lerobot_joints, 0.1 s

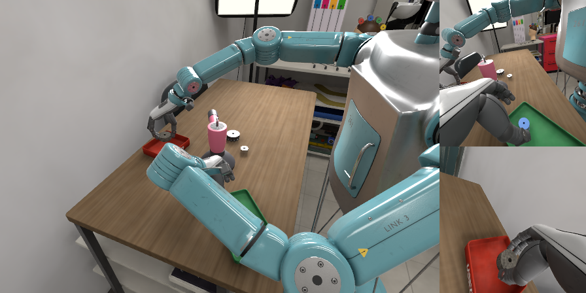R joints 101 15 -120 50 92 -35 31, 719 -151 66, 0 0 -100, 98 21 0, 38, tips 15 18 125, 24 71 125, 6 71 126. L joints 60 25 -39 79 94 -100 -31, 454 113 97, -50 -5 -86, -10 100 0, 67, tips 15 -5 124, 21 -87 125, 4 -88 126. Torso joints 258. Base. Camera 425 541 541, 10 -80 -59, -99 -13 0
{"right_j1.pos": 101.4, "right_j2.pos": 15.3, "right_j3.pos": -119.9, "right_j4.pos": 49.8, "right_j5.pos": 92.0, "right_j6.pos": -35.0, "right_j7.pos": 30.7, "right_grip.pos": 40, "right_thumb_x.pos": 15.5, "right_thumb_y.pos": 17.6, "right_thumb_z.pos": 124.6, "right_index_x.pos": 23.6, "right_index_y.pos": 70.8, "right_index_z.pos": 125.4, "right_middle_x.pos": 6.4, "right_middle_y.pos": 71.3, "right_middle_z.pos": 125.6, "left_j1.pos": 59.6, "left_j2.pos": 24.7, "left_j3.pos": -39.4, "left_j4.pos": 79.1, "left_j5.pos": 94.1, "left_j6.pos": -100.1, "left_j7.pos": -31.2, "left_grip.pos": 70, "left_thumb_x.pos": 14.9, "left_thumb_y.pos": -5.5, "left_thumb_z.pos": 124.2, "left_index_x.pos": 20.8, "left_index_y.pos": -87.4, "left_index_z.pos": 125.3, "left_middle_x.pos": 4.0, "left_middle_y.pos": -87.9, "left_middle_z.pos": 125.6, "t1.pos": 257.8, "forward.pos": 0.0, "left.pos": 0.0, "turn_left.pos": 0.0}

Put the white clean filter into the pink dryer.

{"right_j1.pos": 101.2, "right_j2.pos": 15.1, "right_j3.pos": -119.9, "right_j4.pos": 49.6, "right_j5.pos": 92.0, "right_j6.pos": -34.9, "right_j7.pos": 30.6, "right_grip.pos": 24, "right_thumb_x.pos": 16.3, "right_thumb_y.pos": 27.2, "right_thumb_z.pos": 123.4, "right_index_x.pos": 22.9, "right_index_y.pos": 65.8, "right_index_z.pos": 124.4, "right_middle_x.pos": 6.3, "right_middle_y.pos": 66.3, "right_middle_z.pos": 124.4, "left_j1.pos": 58.0, "left_j2.pos": 29.5, "left_j3.pos": -41.0, "left_j4.pos": 87.0, "left_j5.pos": 94.3, "left_j6.pos": -101.3, "left_j7.pos": -41.3, "left_grip.pos": 70, "left_thumb_x.pos": 14.9, "left_thumb_y.pos": -5.3, "left_thumb_z.pos": 124.3, "left_index_x.pos": 20.8, "left_index_y.pos": -87.2, "left_index_z.pos": 125.3, "left_middle_x.pos": 4.1, "left_middle_y.pos": -88.0, "left_middle_z.pos": 125.6, "t1.pos": 259.1, "forward.pos": 0.0, "left.pos": 0.0, "turn_left.pos": 0.0}
